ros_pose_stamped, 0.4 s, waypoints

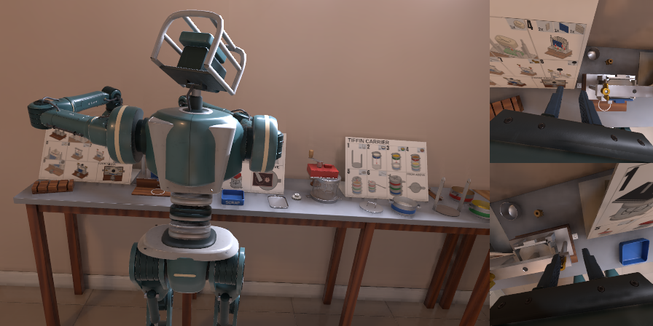R 520 95 197, -1 0 -100, 1 -100 0, 41. L 498 379 235, 34 -5 -94, -18 -98 -1, 30. Base. Camera -962 -107 690, 94 -5 -35, -2 -100 8
right_pose: {position: {x: 0.5203, y: 0.0945, z: 0.1969}, orientation: {x: -1.000, y: -0.003, z: 0.005, w: 0.002}}
right_gripper: {position: 0.0408}
left_pose: {position: {x: 0.4975, y: 0.3791, z: 0.2350}, orientation: {x: 0.981, y: -0.088, z: 0.175, w: 0.012}}
left_gripper: {position: 0.0304}
base: {forward: 0.0000, left: 0.0000, turn_left: 0.000}

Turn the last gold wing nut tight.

right_pose: {position: {x: 0.4899, y: 0.0802, z: 0.1969}, orientation: {x: -1.000, y: 0.000, z: -0.009, w: -0.001}}
right_gripper: {position: 0.0399}
left_pose: {position: {x: 0.4970, y: 0.3789, z: 0.2352}, orientation: {x: 0.981, y: -0.091, z: 0.173, w: 0.012}}
base: {forward: -0.0003, left: -0.0002, turn_left: -0.001}
